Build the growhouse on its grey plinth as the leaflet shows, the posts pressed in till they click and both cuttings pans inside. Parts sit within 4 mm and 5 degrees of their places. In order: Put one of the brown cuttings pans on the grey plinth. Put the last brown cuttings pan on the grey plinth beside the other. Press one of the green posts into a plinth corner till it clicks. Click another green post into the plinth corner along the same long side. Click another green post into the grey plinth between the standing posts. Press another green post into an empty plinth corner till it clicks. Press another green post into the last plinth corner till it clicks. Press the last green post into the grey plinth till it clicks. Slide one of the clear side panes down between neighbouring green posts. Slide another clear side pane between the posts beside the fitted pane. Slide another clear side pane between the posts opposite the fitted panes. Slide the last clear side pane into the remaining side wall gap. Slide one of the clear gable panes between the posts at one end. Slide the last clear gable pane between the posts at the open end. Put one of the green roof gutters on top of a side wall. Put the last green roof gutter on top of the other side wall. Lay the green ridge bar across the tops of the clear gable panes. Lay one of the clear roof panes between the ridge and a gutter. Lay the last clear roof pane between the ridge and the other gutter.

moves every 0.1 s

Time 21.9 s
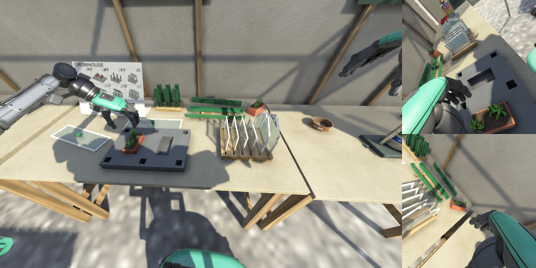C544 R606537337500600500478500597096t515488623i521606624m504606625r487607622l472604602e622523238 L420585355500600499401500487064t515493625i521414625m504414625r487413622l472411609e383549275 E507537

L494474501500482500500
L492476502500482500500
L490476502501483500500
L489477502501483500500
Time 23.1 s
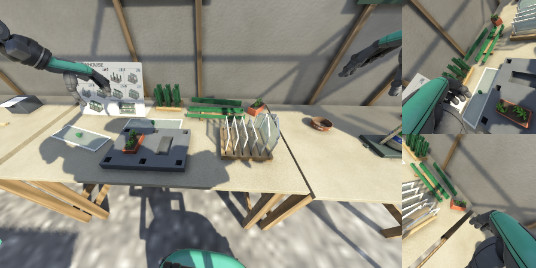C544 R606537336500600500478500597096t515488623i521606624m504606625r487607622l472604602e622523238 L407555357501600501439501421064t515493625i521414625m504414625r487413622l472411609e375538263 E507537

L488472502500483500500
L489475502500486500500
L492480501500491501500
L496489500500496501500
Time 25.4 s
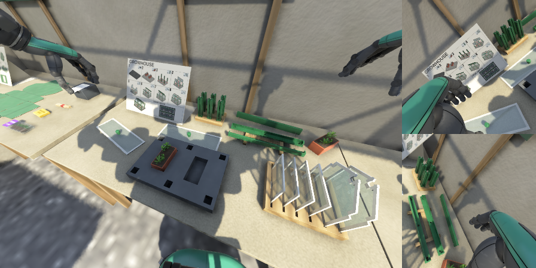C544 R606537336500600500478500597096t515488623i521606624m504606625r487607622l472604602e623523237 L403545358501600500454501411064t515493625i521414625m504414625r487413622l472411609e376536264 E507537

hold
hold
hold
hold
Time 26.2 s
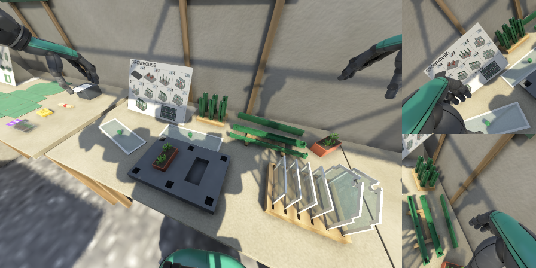C544 R608541338500600500477500597096t515491624i521602625m504603625r488603622l472602604e623524238 L403545358500600501454501411064t515493625i521414625m504414625r487413622l472411609e376536265 E507537

R521540510500496500500t500512500i500488500m500488500r500488500
R524547511500495500500t500503500i500499500m500499500r500495500l501495502
R526549511500494500500t500516501i500492501m500495500r500494500l501493503
R528548510500494500500t500504500i500498500m500497500r500498500l500495502
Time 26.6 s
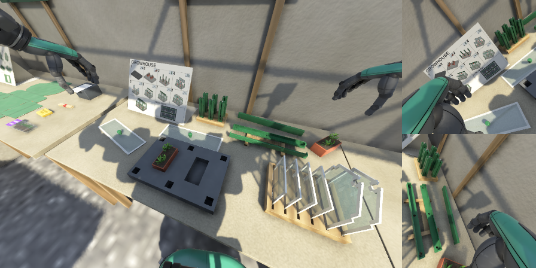C544 R618559342500600500470500595075t515503625i521593626m504594625r488592622l473594607e623529238 L403545358500600501454501411064t515493625i521414625m504414625r487413622l472411609e376536265 E507537

R529547509501494500500m500495500r500497500
R529547509501494500500i500499499m500497500e497508513
R528548509500495500500t501517499i500493500m500495500e495508518
R525546510500495500500t500499500i500499500m500499500
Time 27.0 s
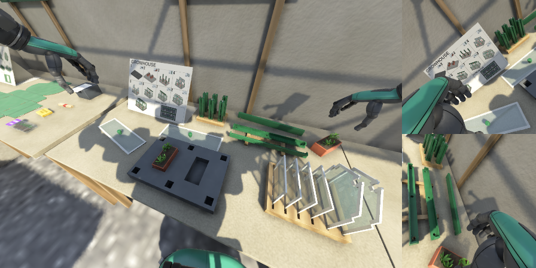C544 R630579346500600500462500592063t515509625i521587625m504588625r488589622l473588610e621532244 L402545358500600501454501411064t515493625i521414625m504414625r487413622l472411609e376536265 E507537

R522545510500496500500t500496500i500501500
R516535507m500501500
R510524504501499499500
R505512502
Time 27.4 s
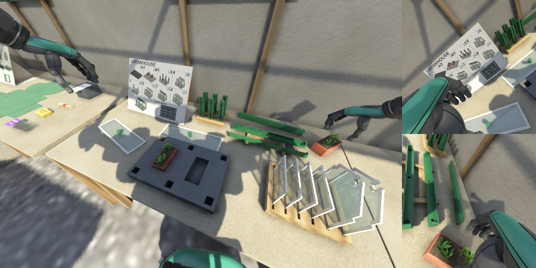C544 R637595349500600500458500591067t515506625i521588625m504588625r488589622l473588610e618538252 L402544358500600501454501411064t515493625i521414625m504414625r487413622l472411609e376536264 E507537

hold
hold
hold
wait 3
R500499499
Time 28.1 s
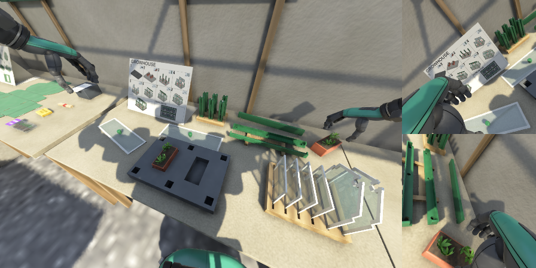C544 R638596349500600500458500591067t515506625i521588625m504588625r488589622l473588610e618538252 L402544358500600501454501411064t515493625i521414625m504414625r487413622l472411609e376536265 E507537

hold
R499499500
R499499500
hold
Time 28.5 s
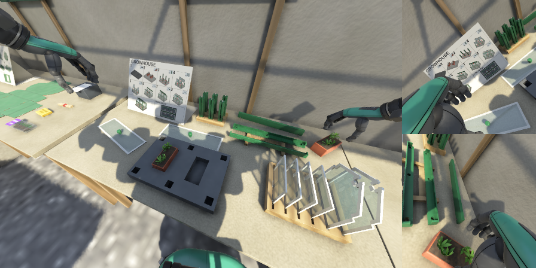C544 R637596349500600500458500591067t515506625i521588625m504588625r488589622l473588610e618538252 L403544358500600501454501411064t515493625i521414625m504414625r487413622l472411609e376536265 E507537

R500503500
R501511500499501500500
R501517499
R501519499
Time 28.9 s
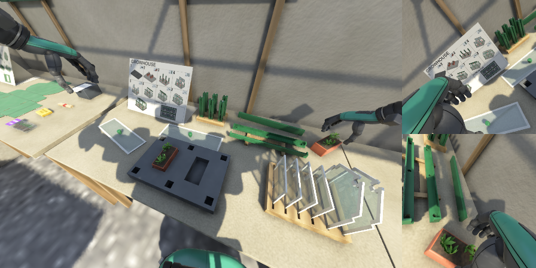C544 R638601348500600499459501591067t515506625i521588625m504588625r488589622l473588610e617540253 L403545358500600501454501411064t515493625i521414625m504414625r487413622l472411609e376536265 E507537

R500518500
R500518500
R500518500
R500518500
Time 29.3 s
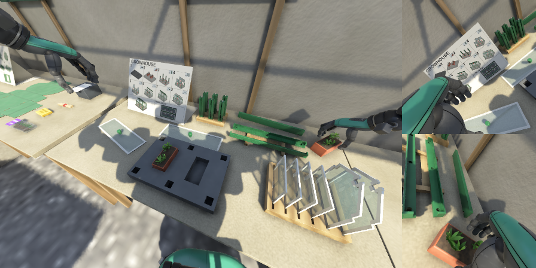C544 R638609349500600499459501591067t515506625i521588625m504588625r488589622l473588610e616543254 L403544358500600501454501411064t515493625i521414625m504414625r487413622l472411609e376536265 E507537

R500513500
hold
hold
hold
Rt500505500i500495500m500495500r500495500l500498500
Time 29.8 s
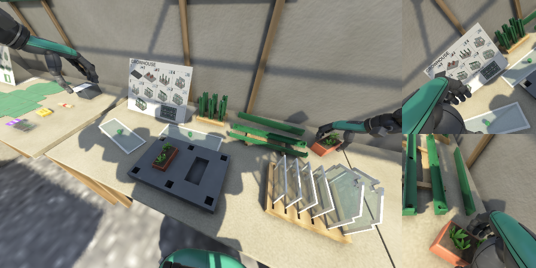C544 R638611349500600499459501591067t515506625i521588625m504588625r488589622l473587610e616545255 L402544358500600501454501411064t515493625i521414625m504414625r487413622l472411609e376536265 E507537

R500500500l500498500
Ri500495500m500495500r500495500l499499499
Rt500504500i500495500m500495500r500495500l499502498
Rt500504500i500495500m500495500r500495500
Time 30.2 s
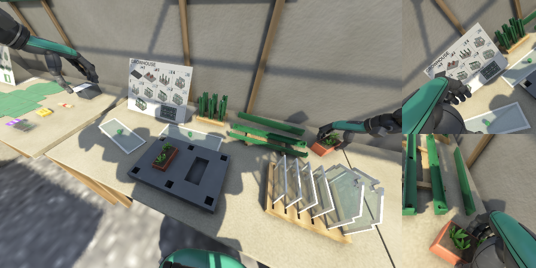C544 R638611349500600499459501591054t515512625i521581625m504581625r488582622l473584610e616545255 L402544358500600501454501411064t515493625i521414625m504414625r487413622l472411609e376536265 E507537

Rt500504500i500495500m500495500r500495500
Rt500499500i500495500m500498500r500495500l500497499
Rt500505500i500498500r500495500l500491500
Rt500514498i500495499m500498499
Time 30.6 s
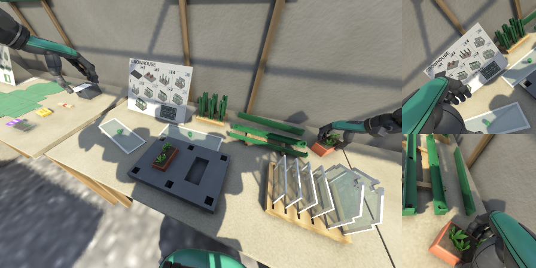C544 R638611349500600499459501591052t515512625i521578626m504578626r488577622l473578609e616545255 L403544358500600501454501411064t515493625i521414625m504414625r487413622l472411609e376536265 E507537

Rt501523496i500492498m500495498
R500500499500501501500t501523496i500490498
Rt500523496i500488498m500493499l500498500
R500499500500500500500t500522496i500487498m500492499
hold
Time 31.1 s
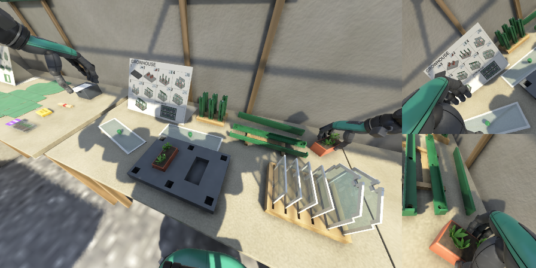C544 R638611349500600499459501591049t516514624i521578625m504578625r487578622l472575609e616545255 L403544358500600501454501411064t515493625i521414625m504414625r487413622l472411609e376536265 E507537

hold
R499491500
R497481500500499500500e503489497
R491469499500496500500
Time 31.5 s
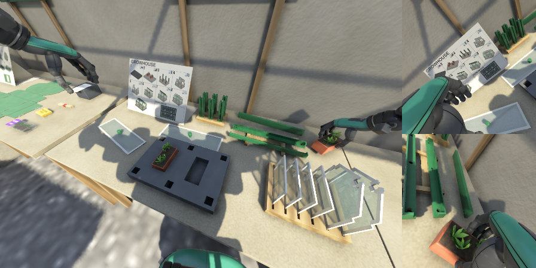C544 R637607349500600499458501591049t516514624i521578625m504578625r487578622l472574609e616543254 L402545358500600501454501411064t515493625i521414625m504414625r487413622l472411609e376536265 E507537

R482462498500494500500
R470464497500492500500
R459469497500490500500
R453476496500489500500
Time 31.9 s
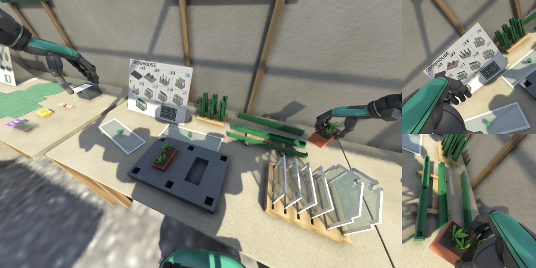C544 R623593348500600500447501585049t516514624i521578625m504578625r487578622l472574609e619537249 L403545358500600501454501411064t515493625i521414625m504414625r487413622l472411609e376536265 E507537

R450481496500488501500t499522496r500496499e503492494
R449485495500488501500e501493498
R448488495500487501500e500495500
R448490495500487501500
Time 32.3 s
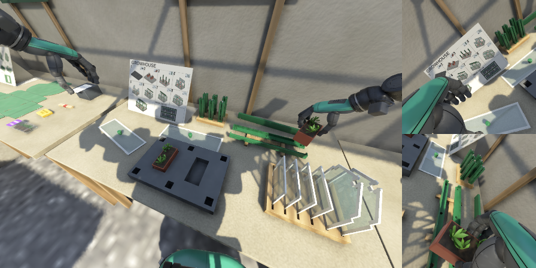C544 R601587346500600500432500573049t516514624i521578625m504578625r487577622l472574609e620534248 L403545358500600501454501411064t515493625i521414625m504414625r487413622l472411609e376536265 E507537

R448494494499487500500
R448492495500487500500
R447495493500486501500
R448497491500486501500
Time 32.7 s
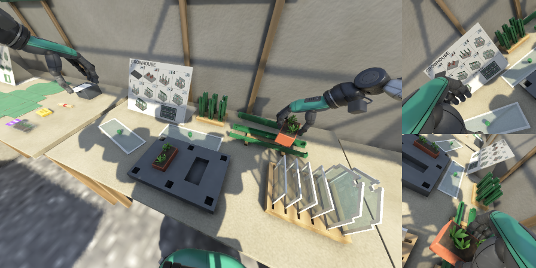C544 R578585344500600499419500558049t516514624i521578625m504578625r487577622l472574609e619534251 L403545358500600501454501411064t515493625i521414625m504414625r487413622l472411609e376536265 E507537

R448499490500486500500e493498514
R448501489500487500500e492497515
R449502488500487501500e492499514
R449503486500488501500e491501515
